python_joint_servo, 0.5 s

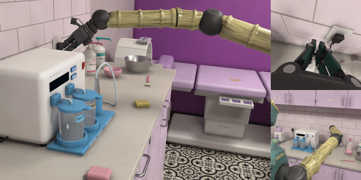R joints 106 20 61 42 90 41 -144, 1202 -273 188, 77 -7 -63, -9 -100 0, 10. Torso joints 563. Camera 576 1002 493, 20 -92 -34, -97 -23 5
arm.servo_j([1.843, 0.347, 1.072, 0.729, 1.575, 0.711, -2.521])
arm.gripper.move(0.010)
torso.move(0.563)

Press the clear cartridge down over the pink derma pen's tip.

arm.servo_j([1.843, 0.347, 1.074, 0.727, 1.578, 0.714, -2.525])
arm.gripper.move(0.050)
